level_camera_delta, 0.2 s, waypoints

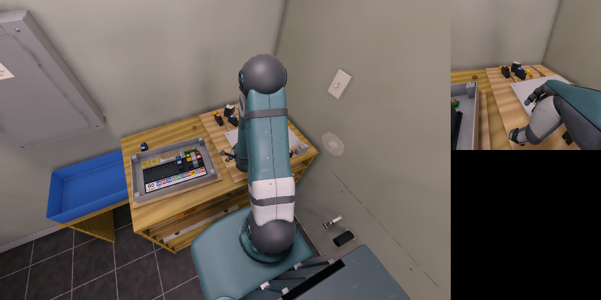R 24 750 520, -44 86 24, 45 -2 89, 38, tips 15 11 124, 15 83 125, 6 44 74. Base. Head -24 54. Camera 870, 0 81 59, 100 0 0

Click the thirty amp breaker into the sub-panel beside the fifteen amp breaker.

R575505506504526506501t500501500i500500500m500500500 B500500500 E500500
